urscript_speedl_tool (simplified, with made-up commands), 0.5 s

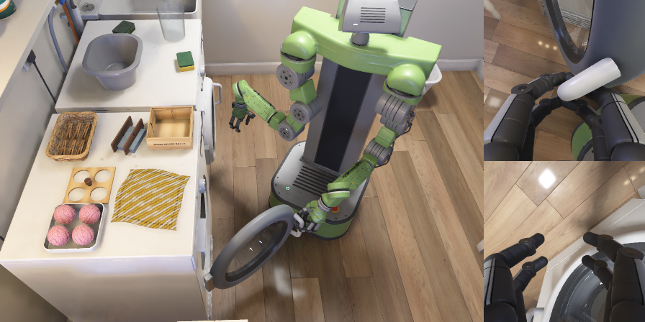R -6 1493 1385, -3 100 2, -62 0 -78, 50, tips 18 -33 146, 18 33 147, -18 33 147, -18 -33 146. L 254 1453 764, -47 87 -16, -33 -1 94, 0, tips 18 5 146, 18 -3 145, -18 -6 144, -18 3 142. Base. Camera 1914, 0 79 61, 100 0 0

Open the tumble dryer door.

right: speedl(in_tool([0.000, 0.001, 0.000, 0.00, 0.00, 0.00]), a=5)
right: rq_move(153)
right: set_thumb([0.000, 0.000, 0.000])
right: set_index([0.000, 0.000, 0.000])
right: set_middle([0.000, 0.000, 0.000])
right: set_ring([0.000, 0.000, 0.000])
left: speedl(in_tool([-0.013, -0.239, -0.007, -0.27, -0.01, 0.47]), a=5)
left: rq_move(255)
left: set_thumb([0.000, 0.000, 0.000])
left: set_index([0.000, 0.001, -0.003])
left: set_middle([0.000, 0.000, 0.000])
left: set_ring([0.000, 0.000, 0.000])
set_base([0.000, 0.000, -0.002])
